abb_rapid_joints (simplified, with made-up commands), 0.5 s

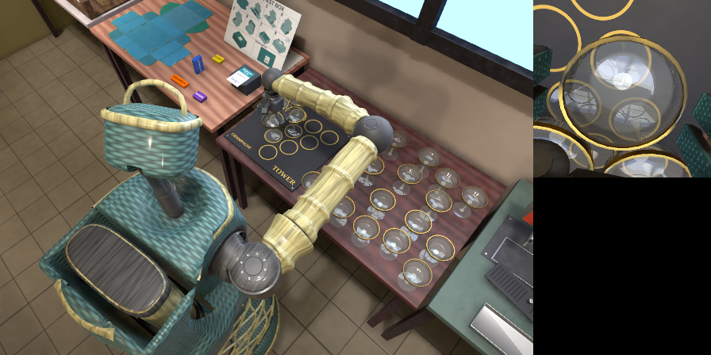R joints 98 10 75 91 98 77 -92, 710 174 119, -1 1 -100, 16 99 0, 112. Torso joints 569. Base. Camera -116 -419 1279, 42 33 -85, 57 -82 -3
MoveAbsJ [97.7,10.3,75.3,90.8,98.2,76.5,-92.0], v10, fine, tool0;
g_MoveTo 112.0;
Set_torso [568.5];
Set_base [0.0,0.0,0.0];

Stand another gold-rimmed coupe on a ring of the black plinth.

MoveAbsJ [102.2,17.5,76.2,100.6,100.2,77.8,-85.1], v200, fine, tool0;
